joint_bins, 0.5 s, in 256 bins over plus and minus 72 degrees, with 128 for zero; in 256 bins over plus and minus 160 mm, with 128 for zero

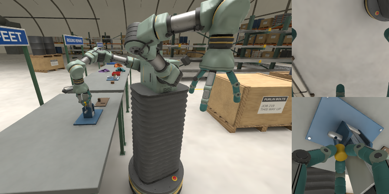R joints 109 9 -116 75 -100 102 -42, 545 -71 145, -6 -18 -98, -35 -92 19, 17, tips 0 -16 146, 14 8 146, -15 8 146. L joints 123 19 61 100 13 124 97, 164 588 358, 0 0 -100, 0 -100 0, 142, tips 0 82 147, 71 -41 147, -71 -41 147. Torso joints 374. Base. Camera 519 863 516, -39 -84 -37, -91 42 1

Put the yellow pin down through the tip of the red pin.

125 128 128 129 127 125 130 4 128 128 128 128 128 128 128 128 128 128 128 128 128 128 128 128 255 128 128 128 128 128 128 128 128 128 128 128 128 128
